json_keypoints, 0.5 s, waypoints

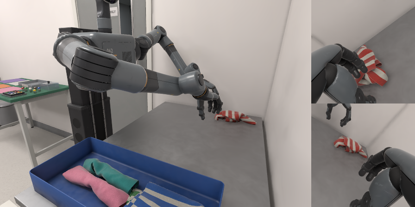R 522 104 969, 9 22 -97, 36 90 24, 49, tips 16 14 124, 26 79 125, 6 80 125, -16 80 121. L 457 455 927, 10 0 -99, -99 -7 -10, 47, tips 16 -15 124, 26 -79 125, 6 -79 125, -15 -79 121. Base. Camera 658 -636 1260, -45 83 -32, 88 48 0
{"right": {"points": [511.5, 78.1, 1085.7, 509.7, 73.1, 960.9, 534.6, 135.7, 977.3], "thumb": [16.4, 13.7, 123.8], "index": [26.5, 79.3, 124.8], "middle": [5.6, 80.1, 124.8], "ring": [-15.6, 80.3, 121.3]}, "left": {"points": [444.3, 454.4, 1046.8, 423.4, 452.6, 924.0, 489.8, 457.2, 930.9], "thumb": [16.5, -15.1, 123.6], "index": [26.4, -78.6, 124.7], "middle": [5.6, -78.7, 124.9], "ring": [-15.4, -78.9, 121.1]}, "base": [0.0, 0.0, 0.000]}

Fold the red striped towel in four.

{"right": {"points": [511.5, 78.1, 1085.8, 509.7, 73.0, 961.0, 534.7, 135.8, 977.4], "thumb": [16.6, 14.4, 123.8], "index": [26.4, 79.5, 124.8], "middle": [5.6, 80.2, 124.8], "ring": [-15.5, 80.4, 121.3]}, "left": {"points": [470.7, 444.4, 1031.4, 452.1, 470.3, 910.4, 514.9, 438.6, 914.5], "thumb": [16.5, -13.1, 123.6], "index": [26.5, -80.3, 124.7], "middle": [5.6, -80.7, 124.9], "ring": [-15.5, -80.4, 121.1]}}
